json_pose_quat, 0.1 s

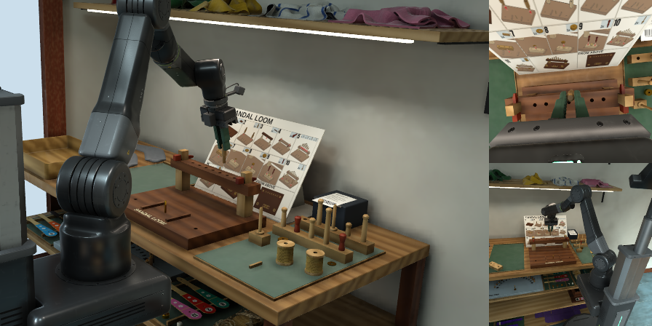R 622 245 205, 26 -1 -97, -1 -100 0, 14. Base. Camera -524 -1056 626, 66 70 -26, 73 -68 5
{"arm": {"position": [0.622, 0.245, 0.205], "rotation": [0.003, 0.992, -0.002, 0.130], "gripper": 0.014}, "base": [0.000, 0.000, 0.000]}

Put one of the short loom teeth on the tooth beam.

{"arm": {"position": [0.606, 0.297, 0.205], "rotation": [0.000, 0.991, -0.002, 0.130], "gripper": 0.000}}
